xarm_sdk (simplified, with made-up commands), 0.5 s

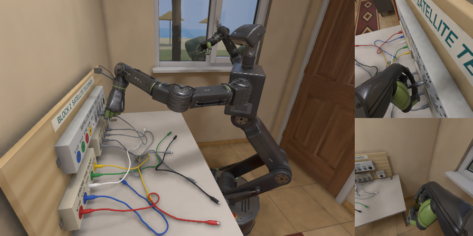R 325 -234 406, 4 57 -82, 100 -8 -1, 10, tips 17 29 107, 17 65 108, 7 44 74, -10 40 66, -21 40 59. L 608 474 198, 55 -6 -83, 49 -79 38, 1, tips 19 -35 106, 20 -56 108, 6 -45 63, -10 -43 56, -22 -42 51. Base. Camera 56 1074 574, 28 -85 -45, -94 -33 3
right.set_servo_cartesian([325.3, -233.6, 405.9, -179.5, -34.8, 84.8])
right.set_gripper_position(91)
right.move_thumb(17.3, 29.1, 106.7)
right.move_index(17.4, 65.3, 108.1)
right.move_middle(6.6, 43.5, 74.4)
right.move_ring(-10.0, 40.1, 66.3)
right.move_little(-21.1, 39.5, 59.4)
left.set_servo_cartesian([607.5, 474.3, 197.9, 155.6, -23.8, 42.2])
left.set_gripper_position(13)
left.move_thumb(18.5, -34.5, 106.0)
left.move_index(19.8, -56.5, 108.1)
left.move_middle(6.3, -45.4, 62.8)
left.move_ring(-10.2, -43.2, 55.7)
left.move_little(-22.1, -42.1, 50.7)
base.move(0.0, 0.0, 0.0)

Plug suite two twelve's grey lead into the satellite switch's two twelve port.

right.set_servo_cartesian([324.7, -234.1, 406.0, -179.4, -34.9, 84.8])
right.set_gripper_position(95)
right.move_thumb(18.1, 28.8, 106.6)
right.move_index(17.3, 65.1, 108.1)
right.move_middle(6.6, 43.6, 74.6)
right.move_little(-20.8, 39.6, 59.5)
left.set_servo_cartesian([611.8, 476.8, 203.7, 155.7, -23.7, 42.1])
left.set_gripper_position(0)
left.move_thumb(20.8, -47.7, 100.0)
left.move_index(20.9, -43.6, 100.0)
left.move_middle(6.3, -45.4, 62.9)
left.move_ring(-10.7, -42.7, 55.6)
left.move_little(-21.4, -41.2, 50.8)
base.move(0.1, 0.1, 0.0)
